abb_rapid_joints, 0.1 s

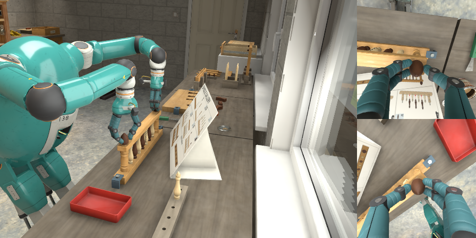R joints 95 59 -60 116 92 -97 -153, 436 -128 159, 0 0 -100, -63 -77 0, 22, tips 0 -19 144, 12 21 147, -12 20 147. L joints 94 81 -66 119 -84 87 153, 437 250 156, 0 0 -100, -4 100 0, 22, tips 0 22 145, 12 -17 146, -12 -19 146. Torso joints 420. Base. Camera 807 -1041 594, -19 92 -35, 97 22 6
T_ROB_R: MoveAbsJ [95.5,58.8,-60.0,115.8,91.5,-96.9,-152.7], vmax, fine, tool0;
T_ROB_R: g_MoveTo 22.4;
T_ROB_R: Set_thumb [0.0,-19.0,144.2];
T_ROB_R: Set_index [11.5,20.6,147.0];
T_ROB_R: Set_middle [-11.5,20.4,147.2];
T_ROB_L: MoveAbsJ [94.0,81.1,-65.5,119.4,-84.0,87.5,152.8], vmax, fine, tool0;
T_ROB_L: g_MoveTo 22.4;
T_ROB_L: Set_thumb [0.0,21.8,144.9];
T_ROB_L: Set_index [11.5,-16.9,146.1];
T_ROB_L: Set_middle [-11.5,-18.5,146.0];
Set_torso [420.1];
Set_base [0.0,0.0,0.0];

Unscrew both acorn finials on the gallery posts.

T_ROB_R: MoveAbsJ [95.4,58.9,-59.8,115.8,91.6,-97.1,-140.4], vmax, fine, tool0;
T_ROB_R: g_MoveTo 25.8;
T_ROB_R: Set_thumb [0.0,-22.0,144.2];
T_ROB_R: Set_index [11.5,22.6,146.0];
T_ROB_R: Set_middle [-11.5,20.8,146.4];
T_ROB_L: MoveAbsJ [93.4,81.0,-64.8,119.3,-84.1,87.8,140.3], vmax, fine, tool0;
T_ROB_L: g_MoveTo 25.0;
T_ROB_L: Set_thumb [0.0,22.1,144.4];
T_ROB_L: Set_index [11.5,-19.3,145.7];
T_ROB_L: Set_middle [-11.5,-20.8,145.6];
Set_base [0.0,0.1,0.0];
